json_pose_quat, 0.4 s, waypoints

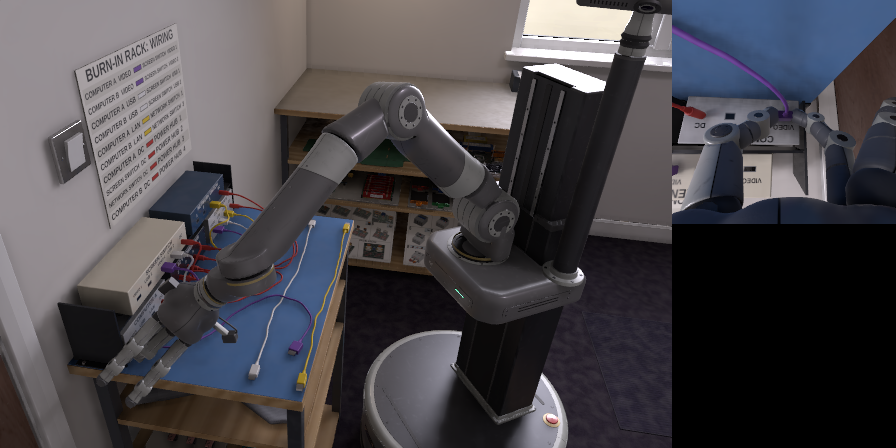R 835 48 37, 64 -34 -69, 49 87 3, 13, tips 0 -18 175, 30 124 158, 0 19 177, -30 126 156. Base. Camera 810 856 756, -34 -78 -52, -92 38 3
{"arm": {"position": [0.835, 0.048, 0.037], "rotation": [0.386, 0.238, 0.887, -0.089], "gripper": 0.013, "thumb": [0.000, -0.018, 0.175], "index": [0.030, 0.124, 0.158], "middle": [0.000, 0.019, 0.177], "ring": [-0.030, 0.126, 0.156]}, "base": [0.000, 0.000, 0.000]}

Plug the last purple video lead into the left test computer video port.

{"arm": {"position": [0.834, 0.048, 0.037], "rotation": [0.386, 0.239, 0.887, -0.090], "gripper": 0.008, "index": [0.030, 0.125, 0.158], "ring": [-0.030, 0.126, 0.155]}}
